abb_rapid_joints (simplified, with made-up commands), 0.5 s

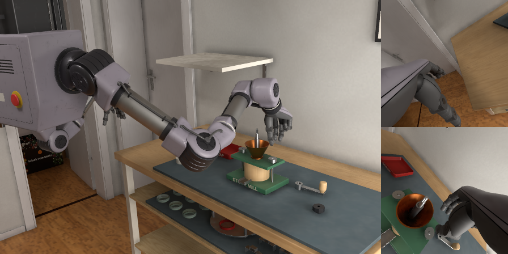R joints 18 49 98 46 -76 4, 540 -524 187, 0 -3 -100, 100 2 0, 36, tips 15 22 124, 23 72 126, 5 72 125, -11 40 66, -27 38 59. L joints 21 2 108 2 -92 1, 555 281 150, 0 0 -100, -100 0 0, 96, tips 15 12 123, 26 -105 124, 5 -106 125, -16 -106 122, -40 -102 103. Torso joints 524. Base. Camera -636 -1012 641, 77 55 -30, 57 -82 -5
T_ROB_R: MoveAbsJ [17.6,48.5,97.5,46.2,-75.6,4.0], v10, fine, tool0;
T_ROB_R: g_MoveTo 35.5;
T_ROB_R: Set_thumb [15.1,21.6,124.1];
T_ROB_R: Set_index [22.7,72.3,125.6];
T_ROB_R: Set_middle [5.0,71.9,125.3];
T_ROB_R: Set_ring [-11.3,40.2,66.0];
T_ROB_R: Set_little [-27.1,37.7,59.2];
T_ROB_L: MoveAbsJ [20.8,2.2,107.9,2.1,-91.7,0.7], v10, fine, tool0;
T_ROB_L: g_MoveTo 96.0;
T_ROB_L: Set_thumb [15.0,12.0,123.1];
T_ROB_L: Set_index [25.9,-105.4,124.4];
T_ROB_L: Set_middle [5.0,-106.2,125.3];
T_ROB_L: Set_ring [-16.1,-106.4,121.7];
T_ROB_L: Set_little [-39.7,-102.0,103.2];
Set_torso [523.7];
Set_base [0.0,0.0,0.0];

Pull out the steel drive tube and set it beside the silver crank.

T_ROB_R: MoveAbsJ [20.2,47.0,108.0,47.2,-85.2,9.7], v200, fine, tool0;
T_ROB_R: g_MoveTo 35.7;
T_ROB_R: Set_thumb [15.0,21.5,124.1];
T_ROB_R: Set_index [22.8,72.2,125.7];
T_ROB_R: Set_middle [5.0,72.1,125.3];
T_ROB_R: Set_ring [-11.5,40.2,66.1];
T_ROB_R: Set_little [-27.3,37.4,59.1];
